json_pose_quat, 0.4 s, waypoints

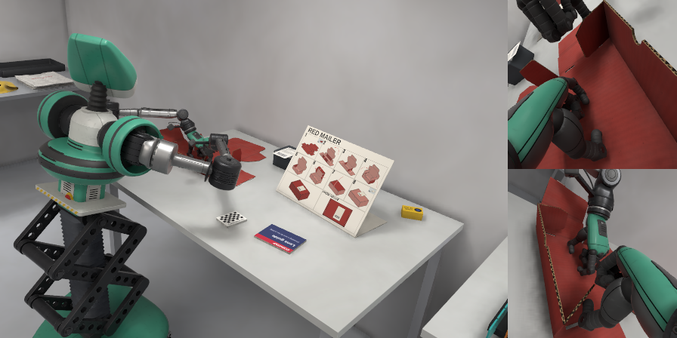R 552 -69 63, 20 28 -94, 55 76 35, 11, tips 16 16 107, 21 42 64, 6 44 74, -10 41 66, -21 39 60. L 598 36 -1, 1 1 -100, -8 100 1, 28, tips 16 -17 107, 16 -77 107, 6 -44 74, -10 -40 66, -21 -39 60. Base. Camera -775 -1327 858, 73 54 -42, 62 -78 6
{"right": {"position": [0.552, -0.069, 0.063], "rotation": [0.056, 0.301, 0.937, 0.167], "gripper": 0.011, "thumb": [0.016, 0.016, 0.107], "index": [0.021, 0.042, 0.064], "middle": [0.006, 0.044, 0.074], "ring": [-0.010, 0.041, 0.066], "little": [-0.021, 0.039, 0.060]}, "left": {"position": [0.598, 0.036, -0.001], "rotation": [0.003, -0.041, 0.999, 0.004], "gripper": 0.028, "thumb": [0.016, -0.017, 0.107], "index": [0.016, -0.077, 0.107], "middle": [0.006, -0.044, 0.074], "ring": [-0.010, -0.040, 0.066], "little": [-0.021, -0.039, 0.060]}, "base": [0.000, 0.000, 0.000]}

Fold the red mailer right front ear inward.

{"right": {"position": [0.526, -0.037, 0.050], "rotation": [0.034, 0.188, 0.966, 0.172], "thumb": [0.016, 0.017, 0.107], "index": [0.020, 0.041, 0.065], "ring": [-0.010, 0.041, 0.065]}, "left": {"position": [0.597, 0.038, -0.020], "rotation": [-0.002, -0.041, 0.999, 0.014], "gripper": 0.035, "thumb": [0.017, -0.015, 0.107], "index": [0.013, -0.088, 0.112]}, "base": [0.000, 0.000, 0.001]}
